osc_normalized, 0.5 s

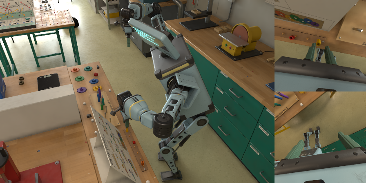R 355 -245 362, 0 0 -100, 0 -100 0, 110. L 390 305 75, 0 -1 -100, 31 -95 1, 30. Base. Camera 357 1337 1131, -3 -79 -62, -100 5 -1

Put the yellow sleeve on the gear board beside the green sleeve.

[0.000, 0.000, 0.000, 0.000, 0.000, 0.000, -1.00, -0.023, 0.025, -0.035, 0.000, 0.000, 0.000, 0.46, 0.000, 0.000, 0.000]
